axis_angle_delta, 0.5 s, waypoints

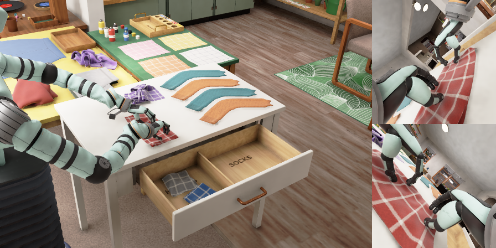R 658 -92 869, 45 14 -88, 85 25 47, 21, tips 13 23 104, 18 57 105, 4 57 105. L 647 13 869, 35 -30 -88, -67 57 -47, 19, tips 12 -25 104, 18 -57 105, 3 -57 105. Base. Camera -34 -1321 1853, 46 70 -55, 84 -54 2

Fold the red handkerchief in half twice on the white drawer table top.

right position: -1.9 0.9 -0.1; rotation: -0.01 -0.03 1.00 6.4; gripper: 2.7; thumb: 0.0 -0.6 0.2; index: 0.0 0.1 0.0; middle: 0.0 0.0 0.0
left position: -4.5 0.4 -0.2; rotation: -0.23 -0.01 -0.97 1.7; gripper: 2.8; thumb: 0.1 1.0 0.1; middle: 0.0 -0.1 0.0
base: 0.0 0.0 0.0
